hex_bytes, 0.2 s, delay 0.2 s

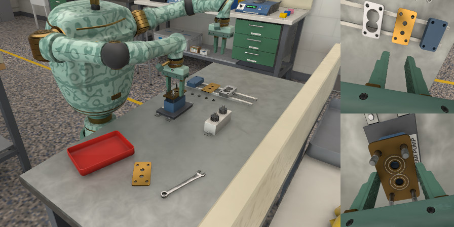R 21 535 1083, 0 100 0, -80 0 60, 58. L 234 418 1283, -1 100 0, -80 0 59, 26. Base. Camera 629, 0 51 86, 100 0 0

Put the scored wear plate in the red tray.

84A8086BC8007FE80E90D800800800800800800C33800800800
